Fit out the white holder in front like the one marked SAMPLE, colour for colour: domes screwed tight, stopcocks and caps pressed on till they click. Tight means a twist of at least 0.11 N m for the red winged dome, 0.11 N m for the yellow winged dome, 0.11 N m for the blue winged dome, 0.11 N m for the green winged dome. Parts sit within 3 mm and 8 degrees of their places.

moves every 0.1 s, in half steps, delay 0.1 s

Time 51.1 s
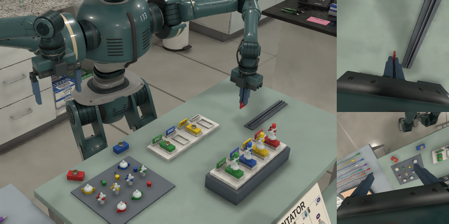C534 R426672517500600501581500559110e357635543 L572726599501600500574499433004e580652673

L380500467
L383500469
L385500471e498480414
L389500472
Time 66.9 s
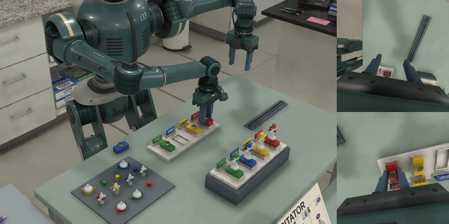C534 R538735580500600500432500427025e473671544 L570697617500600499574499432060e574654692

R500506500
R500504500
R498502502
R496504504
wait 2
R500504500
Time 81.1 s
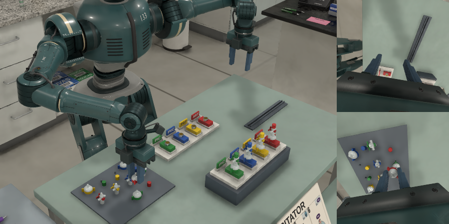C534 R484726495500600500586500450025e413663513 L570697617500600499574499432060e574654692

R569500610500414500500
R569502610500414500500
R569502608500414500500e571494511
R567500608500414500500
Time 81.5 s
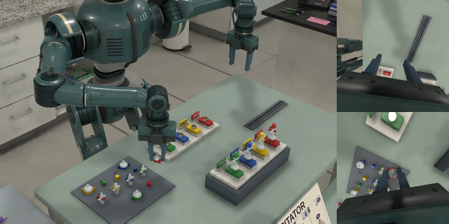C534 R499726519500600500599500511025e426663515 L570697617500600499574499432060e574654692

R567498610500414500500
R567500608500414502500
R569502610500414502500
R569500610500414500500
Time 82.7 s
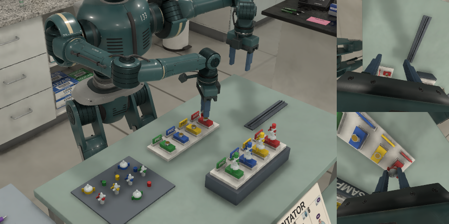C534 R538726580500600500477500597025e473664543 L570697617500600499574499432060e574654692

R502512500500498500500
R500510500
hold
R500502500
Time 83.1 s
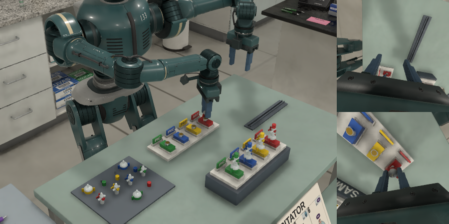C534 R538729580500600500475500597025e473665544 L570697617500600499574499432060e574654692

hold
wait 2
R500506500500498500500
R500512498502496500500
R498514498
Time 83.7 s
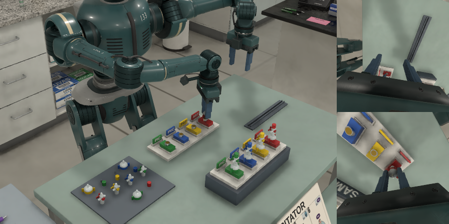C534 R538729580500600500475500597025e473666544 L570697617500600499574499432060e574654692

R498512498
R500510500
R502508500500504502500
R500504500500528500500
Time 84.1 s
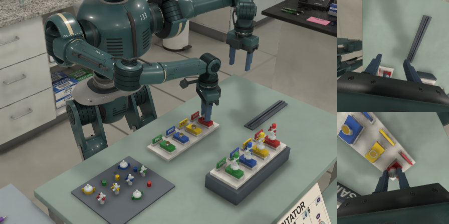C534 R538732580500600501473499596025e473667544 L570697617500600499574499432060e574654692

R500502500498556500500
R500502500500584500500
R500502500500602500500
R500502500500610498500
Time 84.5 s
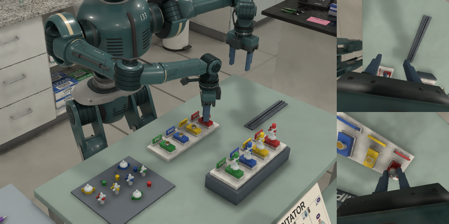C534 R538732580499600501520499598025e473668544 L570697617500600499574499432060e574654692

R500502500500612500500
R500502498500612500500
R500502498500612500500
R500502498500610500500
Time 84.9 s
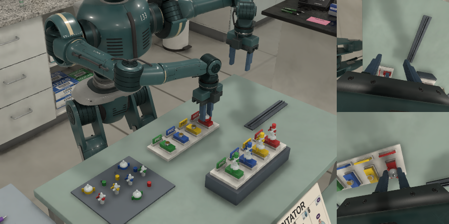C534 R538732580500600501585499553025e473668544 L570697617500600499574499432060e574654692

R500502498500612500500
R500502498498612500500
R500502498498610500500
R500502500500610500500
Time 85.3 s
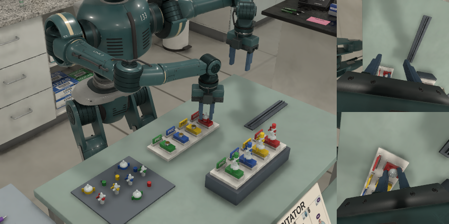C534 R538732580500600501597500475025e473668544 L570697617500600499574499432060e574654692

R500502500500612500500
R500502500500612500500
R500502500500610500500
R500502500500612500500
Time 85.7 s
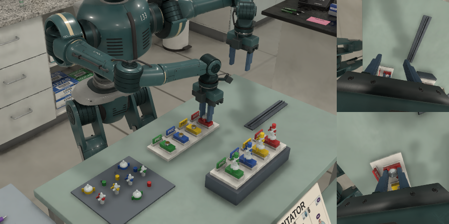C534 R538732580500600501548501413025e473669544 L570697617500600499574499432060e574654692

R500502500500612500500
R500502500500612500500
R500502500500612500500
R500502500500612500500
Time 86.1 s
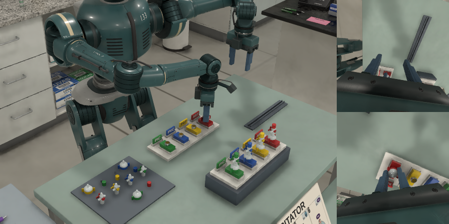C534 R538733580500600501469501405025e473670544 L570697617500600499574499432060e574654692

R500502500500610500500
R500502500500610500500e498512500
R500502500500612500500
R500502500500612500500
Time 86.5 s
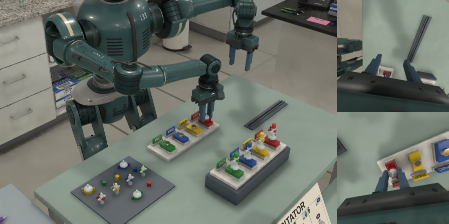C534 R538733580500600501410500457025e473672544 L570697617500600499574499432060e574654692

R500502500500610498500
R500502500500610498500
R500502500500608500500
R500502500500592500500
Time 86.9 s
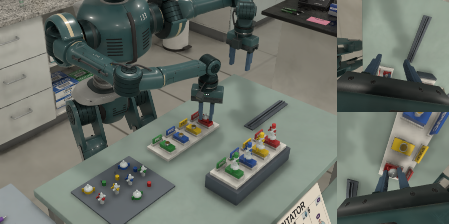C534 R538733580500600500403500526025e472673544 L570697617500600499574499432060e574654692

R500502500500568500500
R502502500500538500500
hold
hold
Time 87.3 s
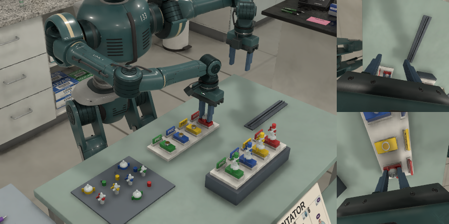C534 R538733580499600501429499570025e473673544 L570697617500600499574499432060e574654692

hold
R500502500500498498523
hold
R502502500500500500500
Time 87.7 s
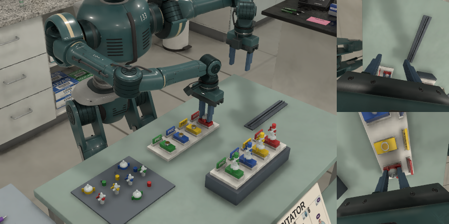C534 R538733580500600500429500571034e472674544 L570697617500600499574499432060e574654692

hold
R500498502
hold
R500498500500484500500
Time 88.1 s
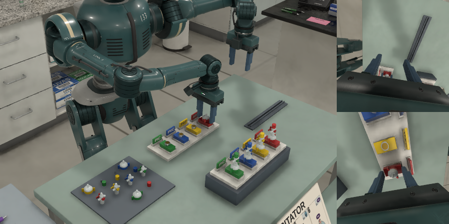C534 R538733580500600501429499571048e473674544 L570697617500600499574499432060e574654692

R500498500500458500500
R500498500500432500500
R500498500500410500500
R500498500500398500500
